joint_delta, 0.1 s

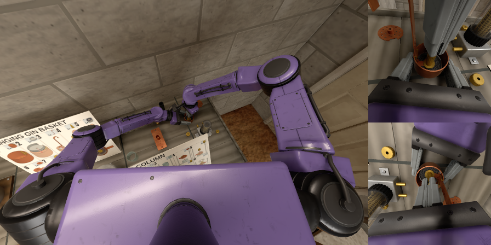R joints 97 11 47 87 -63 -57 140, 476 -50 70, 0 0 -100, 82 57 0, 3. L joints 47 28 91 73 -32 -32 89, 475 -41 23, 8 -88 -47, -100 -10 0, 66. Torso joints 824. Base. Head -2 66. Camera 111 -2 757, 41 -2 -91, -4 -100 0

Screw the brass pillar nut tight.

R517484476500521524641497 L501499498499499502502494 B500500500
